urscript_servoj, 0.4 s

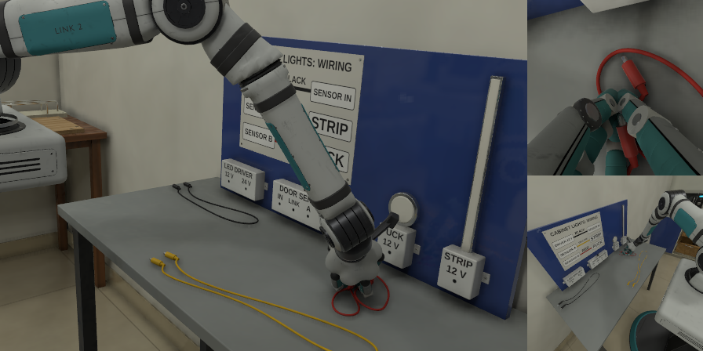R joints 43 68 78 -106 -46 -134, 653 -320 822, 63 36 -69, -59 -36 -72, 8, tips 0 -6 149, 8 1 151, 8 13 144, -8 12 145, -7 2 150. Torso joints 752. Base. Camera -113 -912 1301, 62 73 -29, 77 -64 5
servoj([0.7561, 1.1913, 1.3688, -1.8549, -0.8032, -2.3435])
rq_move(242)
set_thumb([0.000, -0.006, 0.149])
set_index([0.008, 0.001, 0.151])
set_middle([0.008, 0.013, 0.144])
set_ring([-0.008, 0.012, 0.145])
set_little([-0.007, 0.002, 0.150])
set_torso([0.752])
set_base([0.000, 0.000, 0.0000])

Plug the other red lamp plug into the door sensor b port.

servoj([0.7563, 1.1906, 1.3692, -1.8565, -0.8037, -2.3417])
rq_move(255)
set_thumb([0.000, 0.004, 0.143])
set_index([-0.006, 0.002, 0.144])
set_middle([0.008, 0.012, 0.143])
set_ring([-0.006, 0.009, 0.142])
set_little([0.006, 0.002, 0.143])
set_base([0.000, 0.000, 0.0001])
